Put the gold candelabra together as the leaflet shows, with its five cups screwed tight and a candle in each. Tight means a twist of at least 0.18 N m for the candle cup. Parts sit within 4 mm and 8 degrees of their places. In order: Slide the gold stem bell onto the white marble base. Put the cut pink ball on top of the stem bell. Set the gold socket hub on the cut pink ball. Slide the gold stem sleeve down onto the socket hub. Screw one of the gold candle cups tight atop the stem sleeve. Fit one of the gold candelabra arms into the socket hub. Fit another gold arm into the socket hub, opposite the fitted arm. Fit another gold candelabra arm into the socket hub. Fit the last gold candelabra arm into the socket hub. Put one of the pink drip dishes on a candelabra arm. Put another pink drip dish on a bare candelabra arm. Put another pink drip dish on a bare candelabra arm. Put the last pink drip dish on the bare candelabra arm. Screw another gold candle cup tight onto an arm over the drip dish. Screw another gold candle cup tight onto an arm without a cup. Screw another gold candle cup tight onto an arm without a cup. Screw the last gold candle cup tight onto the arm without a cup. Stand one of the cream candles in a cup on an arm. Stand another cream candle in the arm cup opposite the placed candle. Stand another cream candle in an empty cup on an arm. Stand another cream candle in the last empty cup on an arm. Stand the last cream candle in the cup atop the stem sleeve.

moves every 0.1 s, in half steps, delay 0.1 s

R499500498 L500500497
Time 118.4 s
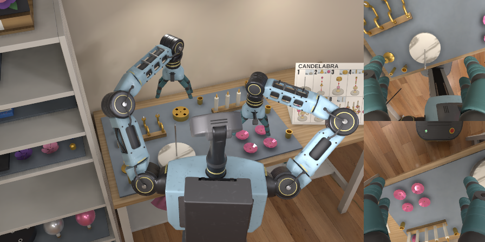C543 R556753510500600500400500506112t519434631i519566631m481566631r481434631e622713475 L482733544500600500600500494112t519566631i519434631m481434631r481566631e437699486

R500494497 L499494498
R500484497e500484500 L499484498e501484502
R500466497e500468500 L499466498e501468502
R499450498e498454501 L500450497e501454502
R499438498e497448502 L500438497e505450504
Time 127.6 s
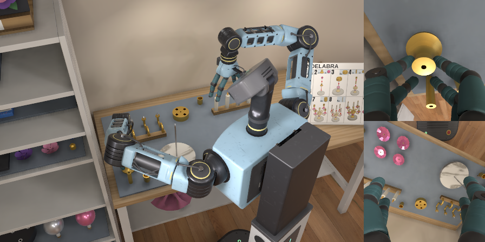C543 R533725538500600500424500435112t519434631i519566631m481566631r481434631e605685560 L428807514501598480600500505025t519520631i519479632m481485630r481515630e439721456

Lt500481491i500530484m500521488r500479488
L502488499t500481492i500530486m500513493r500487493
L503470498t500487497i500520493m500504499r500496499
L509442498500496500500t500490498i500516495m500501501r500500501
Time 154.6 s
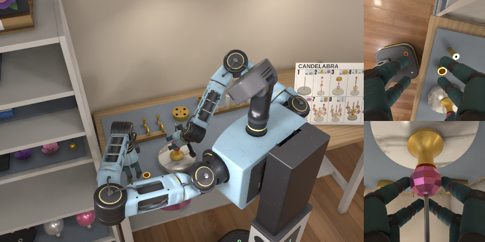C543 R481789532464575555416499446040t519474631i519530632m481507627r481493627e542702547 L439776478501600500453501588044t518530631i519470631m481470631r481530631e441718401

R508486491t500495500i500505500m500505500r500495500
R515472481t500483499i500516499m500526503r500474503
R521456471t500474499i500526499m500539504r500461504
R525440466t500480500i500521500m500538504r500462504e514460489
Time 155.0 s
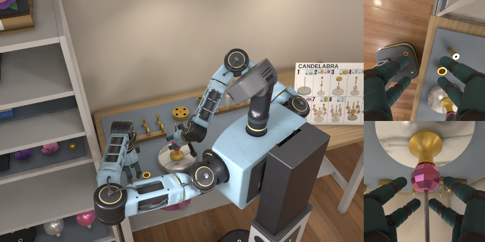C543 R482787530464575555416499446061t519463631i519539632m481520629r481480629e543701547 L439776478501600500453501588044t518530631i519470631m481470631r481530631e441718401

R521412471500504500500i500510499
R519384478499510498500i500501500m500513500r500487500
R512364489496518498500
R505356504495522496500i500499500
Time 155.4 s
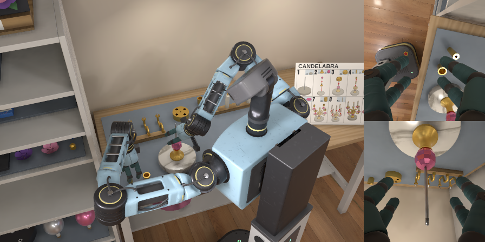C543 R486770525466576556414499448091t519447631i519554631m481551632r481449632e547693546 L439776477501600500453501588044t518530631i519470631m481470631r481530631e441718401

R503366533495524496500
R501384564493524498500e551470517
R502414602493526498500
R502440629493528498500
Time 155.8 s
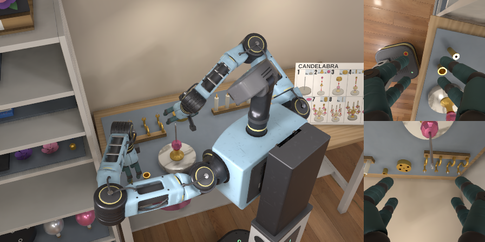C543 R486747532475579556408499461090t519447631i519553631m481552632r481448632e556686548 L439776477501600500453501588044t518530631i519470631m481470631r481530631e441718401

R502470644493528498500
R503496649493528498500
R502528644493526498500e518534537
R503552639493526498500e507540532
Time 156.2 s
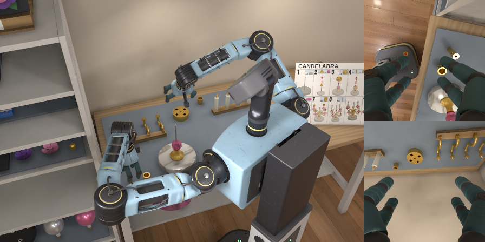C543 R486743557487582555403499478090t519447631i519553631m481552632r481448632e563688555 L439776478501600500453501588044t518530631i519470631m481470631r481530631e441718401

R501578627494526499500e495548529
R502596614493526500500e486558528
R501610604493526500500e478564524
R501620594493526500500
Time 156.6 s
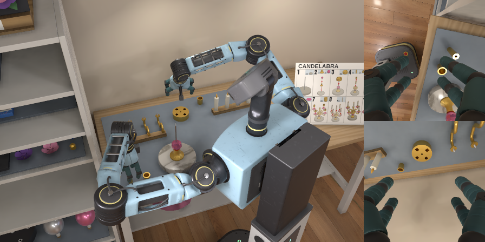C543 R486757579496585552400500494090t519447631i519553631m481552632r481448632e564696561 L439776478501600500453501588044t518530631i519470631m481470631r481530631e441718401

R503626586494526502500
R502630579494526502500
R502626569494524502500
R502616559494522502500e461578495
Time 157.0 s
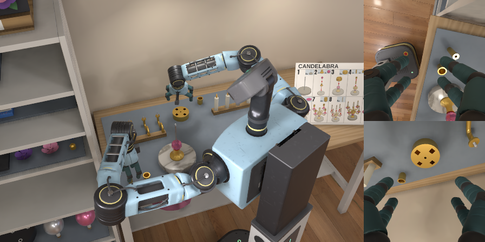C543 R486779595505588548401500510090t519447631i519553631m481552632r481448632e559709564 L439776478501600500453501588044t518530631i519470631m481470631r481530631e441718401

R503594543497518502500e470562490
R502568529498512501500
R501538514500506503500
hold
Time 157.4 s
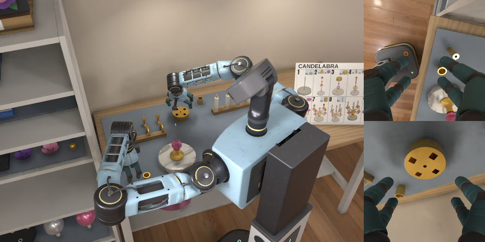C543 R486795603510589544402500521090t519447631i519553631m481552632r481448632e553721563 L439776478501600500453501588044t518530631i519470631m481470631r481530631e441718401

hold
R502500499500500500500
hold
hold
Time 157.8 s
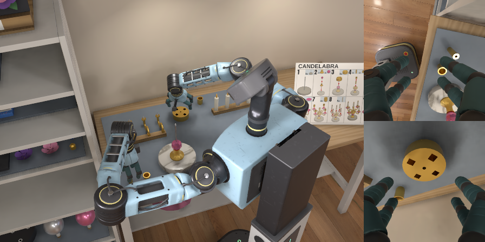C543 R486796603509589544402499522090t519447631i519553631m481552632r481448632e552722563 L439776478501600500453501588044t518530631i519470631m481470631r481530631e441718401

hold
R503518498
R503538498
R503560498
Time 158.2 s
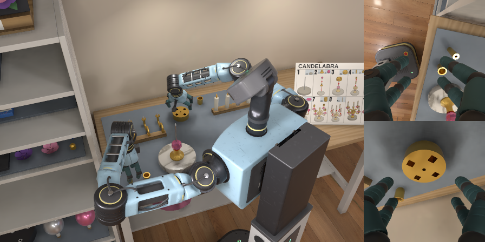C543 R486798603509589544402500522090t519447631i519553631m481552632r481448632e552723562 L439776478501600500453501588044t518530631i519470631m481470631r481530631e441718401

R502572499
R502566499
R503552498
R504530499
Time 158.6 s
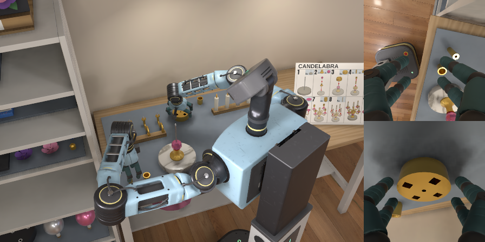C543 R486810603510589544402500522090t519447631i519553631m481552632r481448632e550731561 L439776478501600500453501588044t518530631i519470631m481470631r481530631e441718401

R503512498500498500500
hold
hold
hold
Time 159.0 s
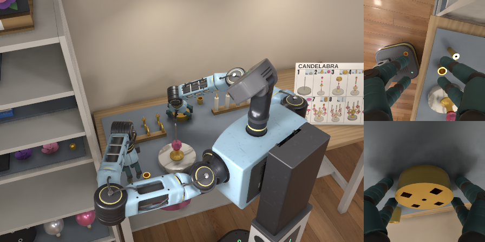C543 R486812602509589544402500521090t519447631i519553631m481552632r481448632e549733560 L439776478501600500453501588044t518530631i519470631m481470631r481530631e441718401

Rt500512500i500489500m500489500r500511500
hold
Rt500511500i500489500m500490500r500510500
Rt500501500i500496500m500497500r500503500
Rt500510500i500484500m500482500r500517500
Rt500519498i500470496m500469496r500530496
R503490500t500522498i500467495m500465495r500534495
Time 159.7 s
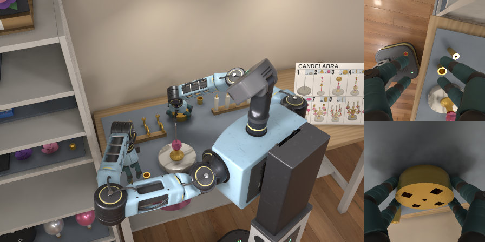C543 R486812602509589544402500521072t519456631i519544631m481545632r481456632e549733560 L439776478501600500453501588044t518530631i519470631m481470631r481530631e441718401

R504474499e498478501
R501446492500496500500e509462508
R500418477500488500500e519440515
R497396457500476500500
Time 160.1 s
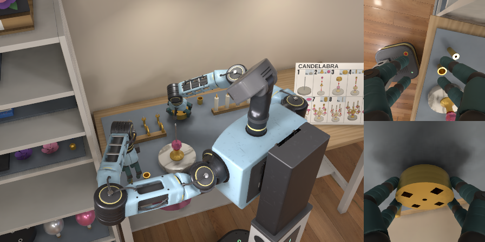C543 R485807602509589544402500519070t519457631i519544631m481544632r481456632e550729561 L439776478501600500453501588044t518530631i519470631m481470631r481530631e441718401

R496386435500462500500
R493388415500452500500
R489394400500448500500
R488402391500446500500e528432497
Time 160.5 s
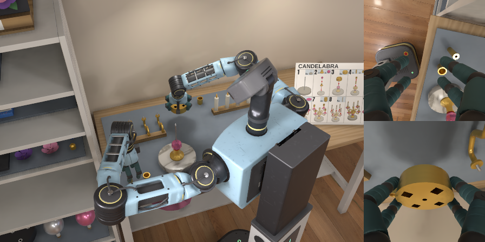C543 R484788590498589546400500496070t519457631i519544631m481544632r481456632e557716565 L439776478501600500453501588044t518530631i519470631m481470631r481530631e441718401

R486408385499446498500
R486414382499446498500
R485418378499446498500
R485422378500444500500
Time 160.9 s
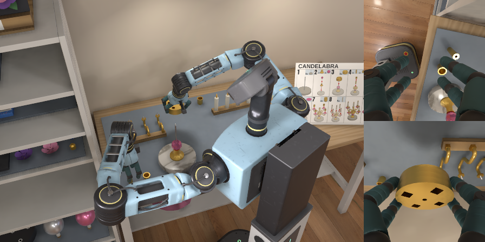C543 R481772570483589542407500463070t519457631i519544631m481544632r481456632e562704564 L439776478501600500453501588044t518530631i519470631m481470631r481530631e441718401

R484422377500444500500e500460480
R485428378500446500500e493464478
R486434385500450500500e490470477
R489450403499458498500e488480481
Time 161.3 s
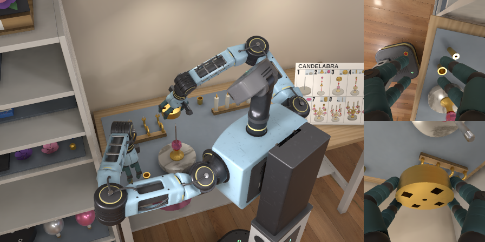C543 R477759548470589535424500435070t519457631i519544631m481544632r481456632e562697561 L439776478501600500453501588044t518530631i519470631m481470631r481530631e441718401

R493470425497468500500
R495484451498480501500
R499494476498490501500
hold
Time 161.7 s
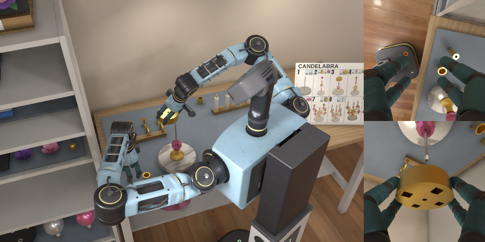C543 R475754535465589529437500422070t519457631i519544631m481544632r481456632e561694558 L439776478501600500453501588044t518530631i519470631m481470631r481530631e441718401

hold
hold
R506498498
R508498494500498500500
R511500492
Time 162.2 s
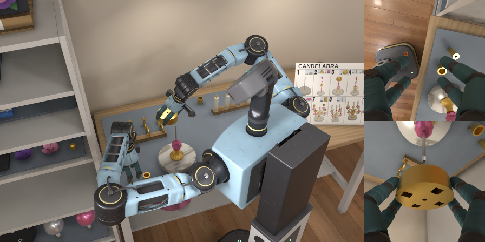C543 R475754535464589528438500422070t519457631i519544631m481544632r481456632e560694558 L439776478501600500453501588044t518530631i519470631m481470631r481530631e441718401

R514500492
R514500492
R514500492
R513500490
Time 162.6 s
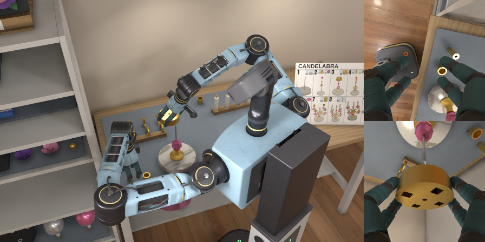C543 R477754533464589528439500421070t519457631i519544631m481544632r481456632e561694558 L439776478501600500453501588044t518530631i519470631m481470631r481530631e441718401

R514500492499500498500
R514500492
R516500491
R514500489500498500500
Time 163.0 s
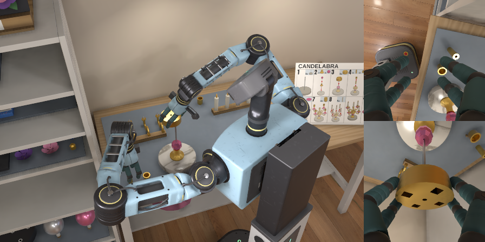C543 R479754532465590527439500421070t519457631i519544631m481544632r481456632e562694558 L439776478501600500453501588044t518530631i519470631m481470631r481530631e441718401

R513498490
R514500492
R514500492
R514500492
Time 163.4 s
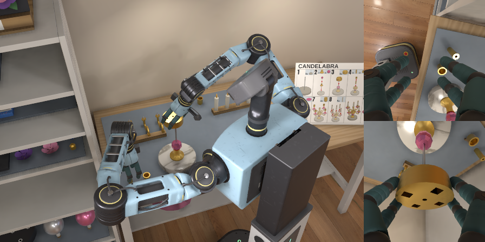C543 R481755530465590527440500420070t519457631i519544631m481544632r481456632e562694559 L439776478501600500453501588044t518530631i519470631m481470631r481530631e441718401

R511502492
R510506493
R508508497
R506510498
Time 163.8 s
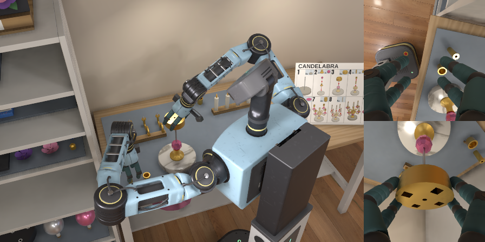C543 R482755529465589527440500420070t519457631i519544631m481544632r481456632e563694559 L439776478501600500453501588044t518530631i519470631m481470631r481530631e441718401

R504512499
R504512499
R502512499
R502512499
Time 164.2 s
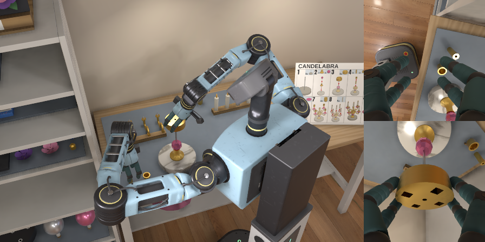C543 R483758529465590527439500420070t519457631i519544631m481544632r481456632e562694559 L439776478501600500453501588044t518530631i519470631m481470631r481530631e441718401

R502512499
R504510499
hold
R503498500i501468495m501467495r501533495
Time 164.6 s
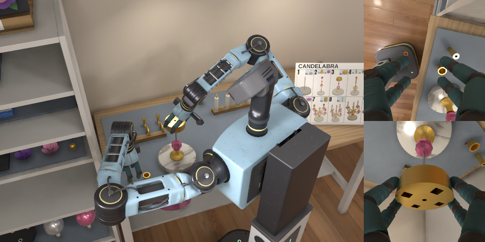C543 R483759529464589527439500420070t519457631i519544631m481544632r481456632e562695559 L439776477501600500453501588044t518530631i519470631m481470631r481530631e441718401

Ri501468495m501467495r501533495
Ri501468495m501467495r501532495
Ri501468495m501467495r501532495
Ri501468495m501467495r501532495
Ri501468495m501467495r501532495
